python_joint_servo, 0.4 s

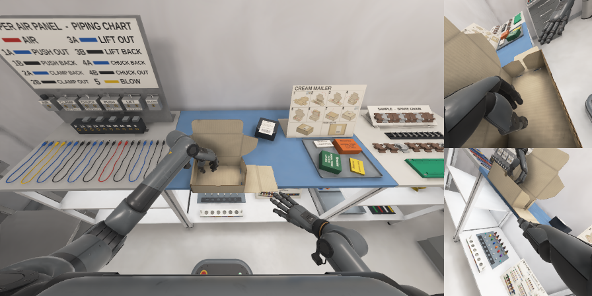R joints -47 37 -7 132 45 -33 -28, 314 -277 845, 15 8 -98, 85 49 17, 28, tips 58 103 74, 33 143 97, 6 153 101, -22 145 97. L joints 19 23 -28 106 48 -80 -25, 512 64 927, -8 5 -100, -39 92 7, 26, tips 17 -25 124, 25 -68 125, 6 -68 125, -15 -69 121. Torso joints 763. Base. Head 0 49. Camera 128 -1 1515, 66 0 -75, 0 -100 0
right.servo_j([-0.821, 0.646, -0.117, 2.296, 0.790, -0.570, -0.486])
right.gripper.move(0.028)
right.move_thumb(0.058, 0.103, 0.074)
right.move_index(0.033, 0.143, 0.097)
right.move_middle(0.006, 0.153, 0.101)
right.move_ring(-0.022, 0.145, 0.097)
left.servo_j([0.334, 0.404, -0.495, 1.842, 0.843, -1.403, -0.436])
left.gripper.move(0.026)
left.move_thumb(0.017, -0.025, 0.124)
left.move_index(0.025, -0.068, 0.125)
left.move_middle(0.006, -0.068, 0.125)
left.move_ring(-0.015, -0.069, 0.121)
torso.move(0.763)
base.move(0.000, 0.000, 0.000)
head.move(-0.001, 0.849)

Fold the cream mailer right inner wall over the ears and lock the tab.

right.servo_j([-0.777, 0.348, -0.199, 2.154, 0.419, -0.532, -0.460])
left.servo_j([0.290, 0.373, -0.538, 1.729, 0.793, -1.266, -0.487])
left.move_index(0.025, -0.068, 0.124)
left.move_ring(-0.014, -0.069, 0.121)
head.move(-0.003, 0.849)
